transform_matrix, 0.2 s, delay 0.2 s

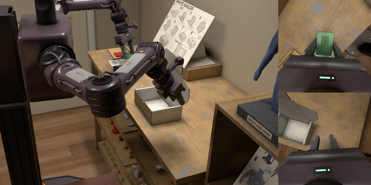R 501 -205 174, 51 25 -82, 46 -89 1, 34. L 452 394 125, 21 -21 -95, -72 -69 -1, 55. Base. Camera 63 -1281 829, 23 85 -48, 97 -25 1
right matrix: 0.726 0.458 0.512 0.501 0.382 -0.889 0.253 -0.205 0.571 0.012 -0.821 0.174; gripper: 0.034
left matrix: 0.656 -0.724 0.213 0.452 -0.691 -0.690 -0.215 0.394 0.303 -0.006 -0.953 0.125; gripper: 0.055
base: 0.000 0.000 0.000

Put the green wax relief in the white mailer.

right matrix: 0.727 0.458 0.512 0.501 0.382 -0.889 0.253 -0.205 0.571 0.012 -0.821 0.173
left matrix: 0.440 -0.887 0.142 0.455 -0.843 -0.463 -0.275 0.263 0.309 0.001 -0.951 0.126; gripper: 0.053
